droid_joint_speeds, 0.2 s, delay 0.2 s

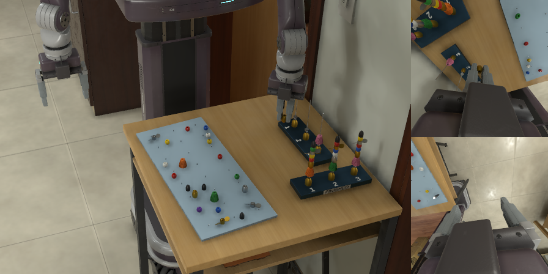R joints 45 26 29 102 0 23 -45, 315 -441 1025, 0 0 -100, 0 -100 0, 94. L joints -11 48 25 79 1 28 -27, 489 105 951, -1 0 -100, -61 -79 1, 13. Torso joints 857. Camera 1735 -584 1937, -75 28 -60, 34 94 1

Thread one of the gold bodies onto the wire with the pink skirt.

[0.00, 0.00, 0.00, 0.00, 0.00, 0.00, 0.00, 0.00, 0.39, -0.08, -0.08, -0.03, -0.04, 0.18, -0.50, 0.90, 0.000]
